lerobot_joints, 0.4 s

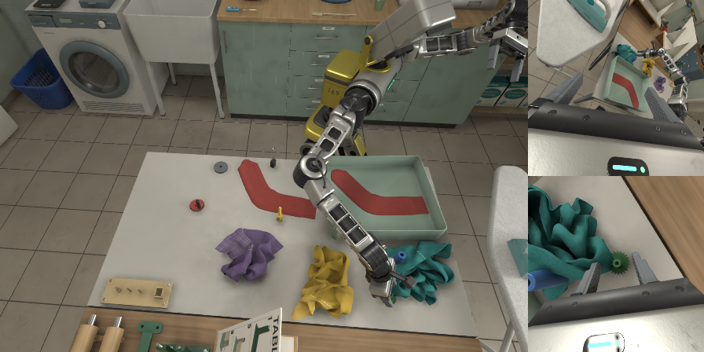R joints 91 94 -105 75 -69 51 -36, 405 -621 837, 49 7 -87, 14 -99 0, 55. L joints 88 41 -38 102 -70 85 26, 420 88 1202, 21 -79 -57, -74 -52 43, 110. Torso joints 336. Base. Camera 248 -1082 1835, -33 51 -80, 85 53 -1
{"right_j1.pos": 91.2, "right_j2.pos": 94.5, "right_j3.pos": -105.2, "right_j4.pos": 74.8, "right_j5.pos": -68.9, "right_j6.pos": 51.0, "right_j7.pos": -36.3, "right_grip.pos": 50, "left_j1.pos": 88.4, "left_j2.pos": 41.3, "left_j3.pos": -37.9, "left_j4.pos": 101.8, "left_j5.pos": -70.1, "left_j6.pos": 85.4, "left_j7.pos": 26.0, "left_grip.pos": 100, "t1.pos": 335.9, "forward.pos": 0.0, "left.pos": 0.0, "turn_left.pos": 0.0}

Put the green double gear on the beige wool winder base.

{"right_j1.pos": 91.1, "right_j2.pos": 94.5, "right_j3.pos": -105.2, "right_j4.pos": 74.9, "right_j5.pos": -69.0, "right_j6.pos": 50.8, "right_j7.pos": -36.0, "right_grip.pos": 14, "left_j1.pos": 88.4, "left_j2.pos": 41.3, "left_j3.pos": -37.9, "left_j4.pos": 101.8, "left_j5.pos": -70.1, "left_j6.pos": 85.3, "left_j7.pos": 26.0, "left_grip.pos": 100, "t1.pos": 335.9, "forward.pos": 0.0, "left.pos": 0.0, "turn_left.pos": 0.0}
